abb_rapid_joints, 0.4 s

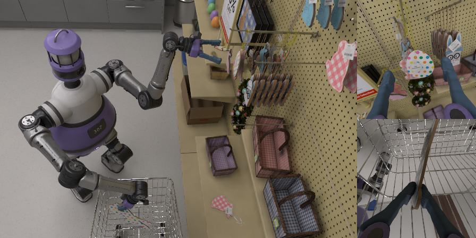R joints 94 7 -127 58 -69 91 20, 538 -185 780, -30 -38 -87, 44 -87 23, 3. L joints 100 -11 22 86 128 86 -17, 547 437 1440, 78 61 -14, 61 -79 0, 100. Torso joints 158. Camera 1007 -469 2306, -33 48 -81, 76 65 8
T_ROB_R: MoveAbsJ [93.9,7.5,-127.2,58.1,-69.2,90.9,20.3], vmax, fine, tool0;
T_ROB_R: g_MoveTo 3.4;
T_ROB_L: MoveAbsJ [99.6,-11.3,21.8,85.8,128.0,85.7,-16.6], vmax, fine, tool0;
T_ROB_L: g_MoveTo 99.9;
Set_torso [158.0];

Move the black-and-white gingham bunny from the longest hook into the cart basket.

T_ROB_R: MoveAbsJ [81.3,3.3,-126.1,45.6,-75.3,87.1,17.5], vmax, fine, tool0;
T_ROB_R: g_MoveTo 0.0;
T_ROB_L: MoveAbsJ [99.8,-11.2,21.8,85.5,127.9,85.7,-16.5], vmax, fine, tool0;
Set_torso [156.4];
